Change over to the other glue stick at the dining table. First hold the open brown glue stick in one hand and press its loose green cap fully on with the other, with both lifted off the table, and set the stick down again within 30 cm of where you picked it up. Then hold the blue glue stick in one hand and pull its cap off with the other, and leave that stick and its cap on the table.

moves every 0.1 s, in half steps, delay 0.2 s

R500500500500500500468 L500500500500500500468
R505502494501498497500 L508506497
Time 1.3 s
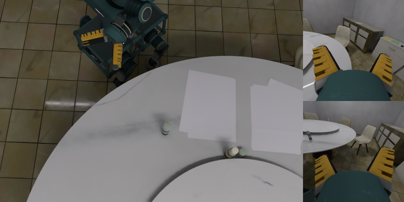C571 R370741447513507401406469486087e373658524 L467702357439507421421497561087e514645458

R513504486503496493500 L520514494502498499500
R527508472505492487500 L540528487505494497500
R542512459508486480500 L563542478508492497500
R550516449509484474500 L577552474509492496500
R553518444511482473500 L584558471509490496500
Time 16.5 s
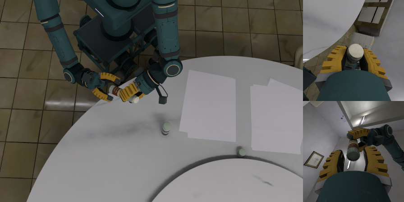C571 R473758352581465453529454584047e410721436 L488752342426552457452415479028e508658410

R500502500586464448500
R500500500586464448500
R500500500587462447500
R500500500584462449500e494506502
R500500500587462450500
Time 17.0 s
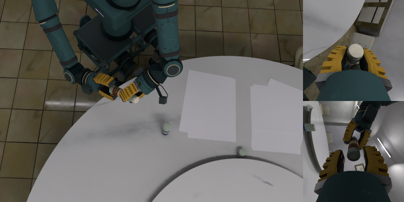C571 R473758352581465453472406521047e407723436 L488752342426552457452415479028e508658410

R500500500588462448500
R498500501588464448500e497500499
R500500500587464450500
R500498500586464448500
R500500500587464447500
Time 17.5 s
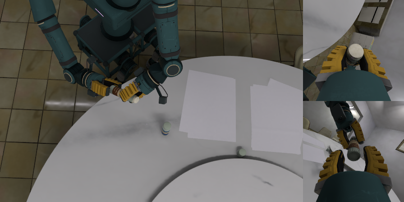C571 R473758352581466453442446439047e406723436 L488752342426552457452415479028e508658411

R497502499586464448500
R500500500586462448500e500502500
R500500500585462451500
R502500499587462450500
R500500500587464450500
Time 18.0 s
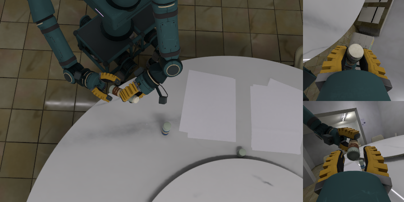C571 R473758352581465453467538414047e404725436 L488752342426552457452415479028e508658410

R500500500587464450500
R500500500584464449500
R500500500586464448500e498502501
R498500501587464450500
R501500502587464450500
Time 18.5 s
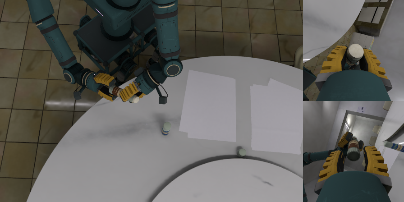C571 R473758352581465453523593470047e403726437 L488752342426552457452415479028e508658410

R500500500588462448500
R500500500579466453500e502500499
R499500498550480470500
R500500500518492490500
hold
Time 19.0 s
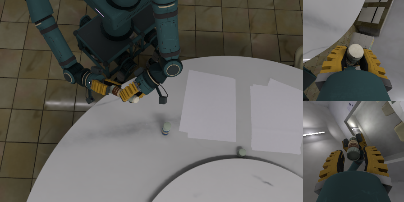C571 R473758352581466453557565550047e402726437 L488752342426552457452415479028e508658410

R500500500500500500460
R500500500500500500460
R500500500500500500460
hold
R500500500500500500460
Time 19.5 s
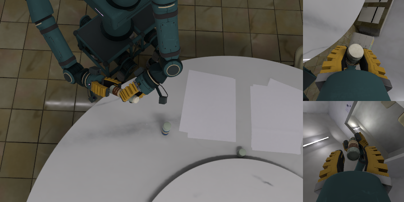C571 R473758352582466453557562554031e403726437 L488752342426552457452415479028e508658410

hold
R503498501492504503500
R503498501463516521500
R502498499431528541500
R502498499416536551500
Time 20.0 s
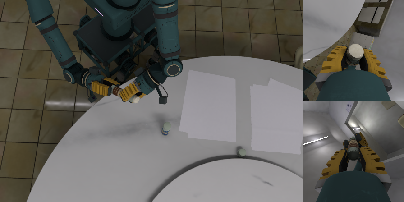C571 R473758352581466453555572543026e402726437 L488752342426552457452415479028e508658410

R502500499413536550500e509496499
R502500499413536550500
R503498501412538552500
R503498501412538552500
R502500499414536552500e509492499
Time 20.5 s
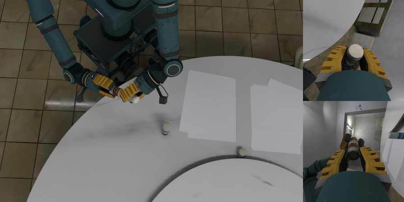C571 R473758352581466453508586450026e403726437 L488752342426552457452415479028e508658411

R502500499414536552500
R502500499412536552500
R502500499410538553500
R502500499412538552500
R503500501414536552500e507492500
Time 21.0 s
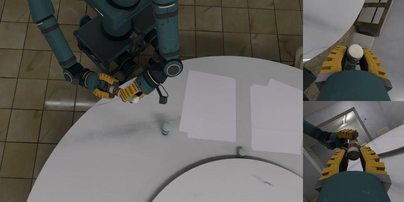C571 R473758352581465453454513412026e404725436 L488752342427552456452415479028e508658410

R503500501414536552500
R502498499416536551500
R502498499414536552500e512494496
R502500499412536552500
R502500499413536550500
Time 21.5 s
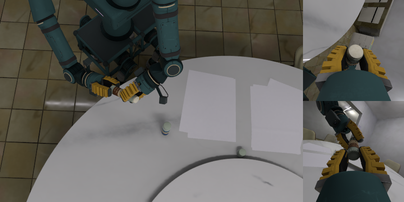C571 R473758352581466453443434450026e406723436 L488752342426552457452415479028e508658410

R502498499414536552500
R502498499414536552500e513490498
R503500501413538553500
R503500501410538553500
R502500499410536553500
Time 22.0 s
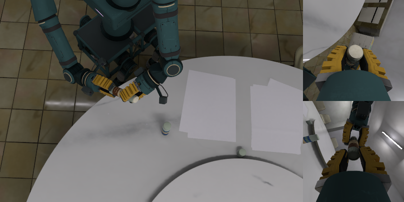C571 R473758352581466453481408535026e408722436 L488752342426552457452415479028e508658411

R502498499414536552500
R502498499414538552500e513490498
R502500499413538553500
R502500499414536552500
R502500499421534547500
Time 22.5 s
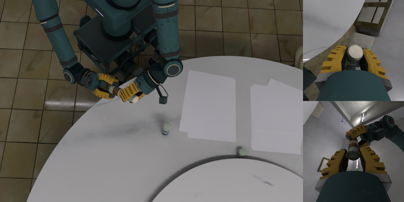C571 R473758352581466453538470588026e410721436 L488752342426552457452415479028e508658411

R502498499450520530500
hold
hold
R502500499500500500500
hold
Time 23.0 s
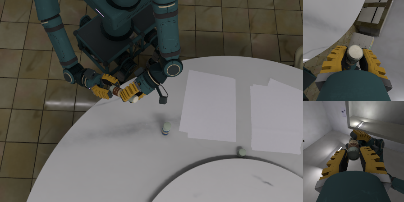C571 R473758352582466453554515583026e411720436 L488752342426552456452415479028e508658411

R502500499500500500529
hold
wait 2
R500500500
hold
R500500500505498497500
